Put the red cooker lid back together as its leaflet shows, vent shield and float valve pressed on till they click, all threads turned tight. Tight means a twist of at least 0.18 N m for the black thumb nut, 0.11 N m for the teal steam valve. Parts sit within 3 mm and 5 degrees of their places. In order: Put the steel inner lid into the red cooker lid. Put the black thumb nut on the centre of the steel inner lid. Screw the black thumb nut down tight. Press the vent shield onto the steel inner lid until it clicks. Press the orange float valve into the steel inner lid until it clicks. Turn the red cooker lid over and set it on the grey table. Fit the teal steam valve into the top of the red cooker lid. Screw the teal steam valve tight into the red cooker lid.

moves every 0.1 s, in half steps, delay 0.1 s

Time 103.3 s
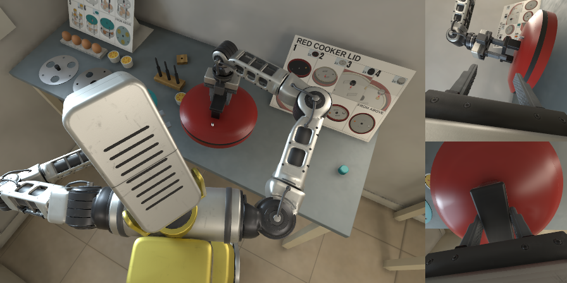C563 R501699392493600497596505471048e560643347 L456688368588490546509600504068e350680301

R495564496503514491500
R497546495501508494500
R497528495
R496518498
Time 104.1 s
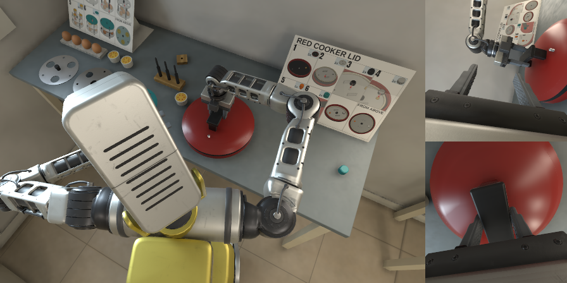C563 R499718391500600500592500460048e557651350 L456688368588490546509599504068e351680301

R501502497500500500516
hold
hold
hold
R500490500
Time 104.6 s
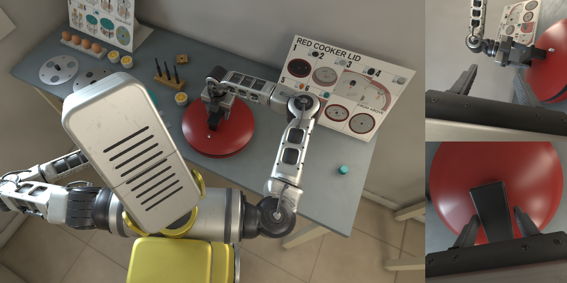C563 R499718391500600500592500460064e557651350 L456688368588490546509599504068e351680301

R500466500
R508442497500498500500
R524430489500494500500
R549434479500478500500
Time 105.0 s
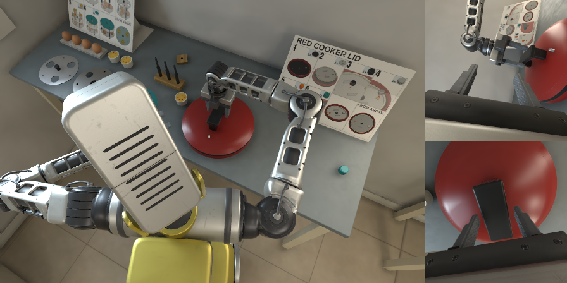C563 R500712390500600501592500460064e558648349 L456688368588490546509599504068e351680301

R583452466500456500500
R607472455499436498500e595490441
R616488451499422498500e598500430
R618500453499414498485e593512423
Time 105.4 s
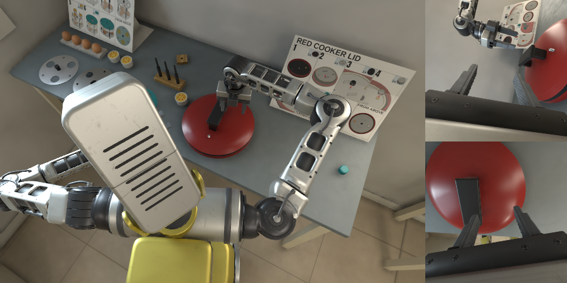C563 R516701383500600501599500490064e574643340 L456688368588490546509599504068e351680301

R618506457499412498500e584522420
R619508462497412499500e575520414
R621512465497412499500 Le501496504
R621516469499410498500
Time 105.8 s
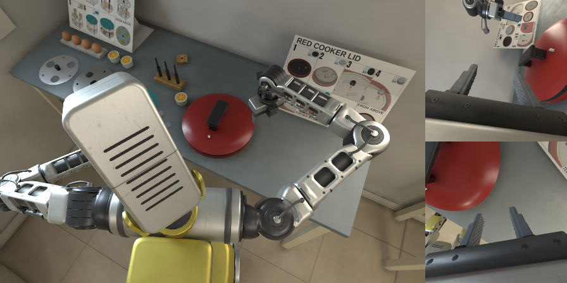C563 R542701374500600501585500552049e592647322 L456689368588490546509599504068e351680301

R622520474499410498500
R621522477500410500500
R619524473500410500500
R617526463499412498500
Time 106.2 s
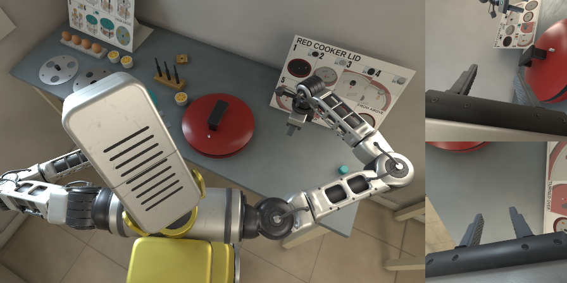C563 R568705367500600500535500594049e602652303 L456688368588490546509599504068e350679301

R613526453499412498500
R609526444500410500500
R605526437500410500500
R600526433501418497500
